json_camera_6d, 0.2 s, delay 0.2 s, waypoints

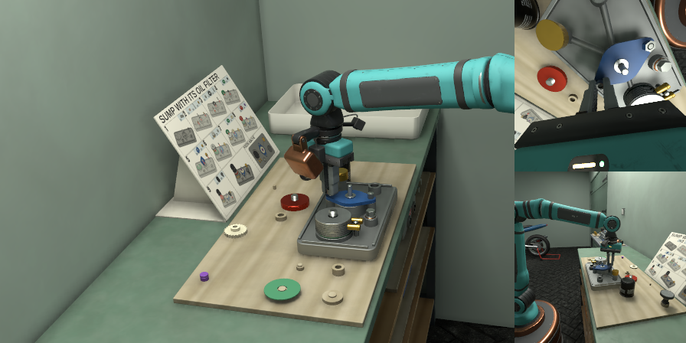R 164 37 1574, 10 91 41, 67 25 -70, 12. Camera 788, -10 -91 -41
{"arm": {"position": [0.164, 0.037, 1.574], "rotation": [0.738, -0.342, 0.582, 0.668, 0.247, -0.702], "gripper": 0.012}}

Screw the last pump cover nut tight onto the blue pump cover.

{"arm": {"position": [0.164, 0.038, 1.575], "rotation": [0.940, 0.050, -0.337, -0.326, 0.417, -0.849], "gripper": 0.000}}
